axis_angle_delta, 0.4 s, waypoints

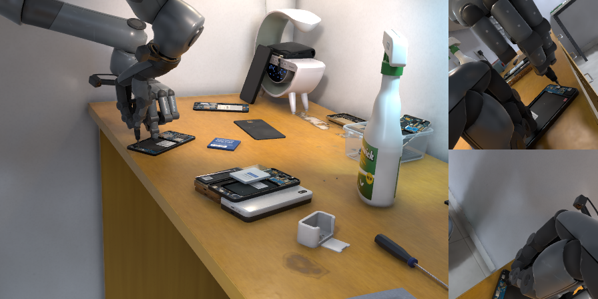R 484 -78 60, 1 -1 -100, -29 96 -1, 0, tips 21 40 122, 24 52 123, 6 56 125, -14 43 56. L 548 -53 16, 0 -47 -88, 1 88 -47, 0, tips 23 -44 81, 23 -40 120, 6 -44 75, -13 -40 67. Base. Camera 20 -1060 377, 54 78 -32, 83 -56 4

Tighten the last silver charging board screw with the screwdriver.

right position: 0.6 0.0 -0.4; rotation: 0.02 0.00 -1.00 41.6; thumb: 0.0 2.1 -1.0; index: -0.1 -0.9 -0.4; middle: 0.0 -1.6 -0.9; ring: 0.0 0.0 0.0
left position: -0.1 0.0 -0.7; rotation: 0.97 -0.02 -0.26 0.3; thumb: 0.0 0.0 -0.1; index: 0.0 0.2 -0.1; middle: 0.0 0.0 0.1; ring: 0.0 0.0 0.0
base: 0.0 0.0 0.0
